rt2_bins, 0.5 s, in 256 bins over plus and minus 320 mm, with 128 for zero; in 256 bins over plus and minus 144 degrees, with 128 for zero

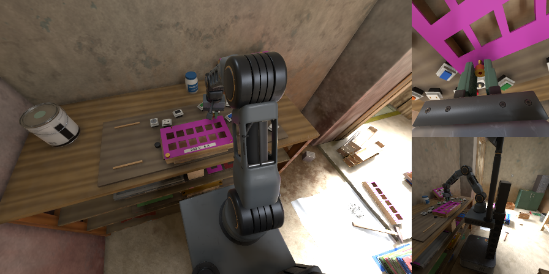R 515 -47 99, 1 1 -100, 31 95 1, 17. Base. Camera 9 145 677, 55 -17 -82, -30 -96 0

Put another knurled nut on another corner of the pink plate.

0 128 128 121 128 128 128 255 128 128 128
